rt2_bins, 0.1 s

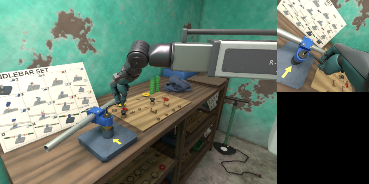R 553 411 161, 2 -12 -99, 98 18 0, 0, tips 15 39 122, 24 55 121, 6 54 123, -8 29 64, -17 31 57. Base. Camera 16 683 433, 78 -52 -36, -55 -84 2

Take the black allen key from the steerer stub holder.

0 125 127 128 128 128 117 255 128 128 128 128 128 128 128 128 128 128 128 128 128 128 128 128 128 128
